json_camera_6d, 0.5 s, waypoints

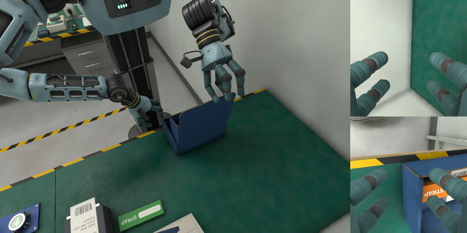R -90 3 698, 41 41 81, 81 -57 -12, 44, tips 19 -30 131, 19 30 131, -19 30 131, -19 -30 131. L 137 -56 440, 35 94 7, -23 1 97, 45, tips 19 31 131, 19 -30 131, -19 -31 131, -19 30 131. Base. Camera 659, -5 -61 -79
{"right": {"position": [-0.090, 0.003, 0.698], "rotation": [-0.416, -0.708, 0.570, 0.811, -0.572, -0.120], "gripper": 0.044, "thumb": [0.019, -0.030, 0.131], "index": [0.019, 0.030, 0.131], "middle": [-0.019, 0.030, 0.131], "ring": [-0.019, -0.030, 0.131]}, "left": {"position": [0.137, -0.056, 0.440], "rotation": [-0.910, 0.353, -0.218, -0.229, 0.010, 0.973], "gripper": 0.045, "thumb": [0.019, 0.031, 0.131], "index": [0.019, -0.030, 0.131], "middle": [-0.019, -0.031, 0.131], "ring": [-0.019, 0.030, 0.131]}, "base": [0.000, 0.000, 0.000]}

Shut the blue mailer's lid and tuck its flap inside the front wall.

{"right": {"position": [-0.089, 0.003, 0.699], "rotation": [-0.416, -0.708, 0.570, 0.811, -0.573, -0.120], "gripper": 0.044, "thumb": [0.019, -0.030, 0.131], "index": [0.019, 0.031, 0.131], "middle": [-0.019, 0.031, 0.131], "ring": [-0.019, -0.031, 0.131]}, "left": {"position": [0.139, -0.055, 0.441], "rotation": [-0.910, 0.353, -0.217, -0.229, 0.010, 0.973], "gripper": 0.045, "thumb": [0.019, 0.030, 0.132], "index": [0.019, -0.031, 0.131], "middle": [-0.019, -0.031, 0.131], "ring": [-0.019, 0.031, 0.131]}, "base": [0.000, 0.000, -0.001]}
